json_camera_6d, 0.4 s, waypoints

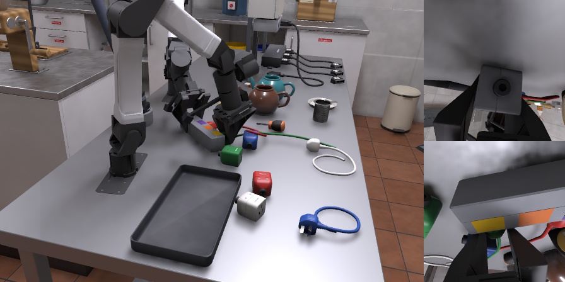R 43 -8 1059, 26 78 57, -52 -38 76, 33. L -59 -41 1143, 34 91 -24, 86 -19 47, 44. Camera 488, 3 -89 -45
{"right": {"position": [0.043, -0.008, 1.059], "rotation": [-0.816, 0.490, -0.307, -0.519, -0.384, 0.764], "gripper": 0.033}, "left": {"position": [-0.059, -0.041, 1.143], "rotation": [-0.385, 0.366, 0.847, 0.859, -0.194, 0.474], "gripper": 0.044}}

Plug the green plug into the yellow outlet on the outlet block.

{"right": {"position": [0.045, -0.009, 1.058], "rotation": [-0.795, 0.507, -0.333, -0.549, -0.368, 0.750], "gripper": 0.023}, "left": {"position": [-0.061, -0.040, 1.139], "rotation": [-0.405, 0.375, 0.834, 0.839, -0.211, 0.502], "gripper": 0.034}}
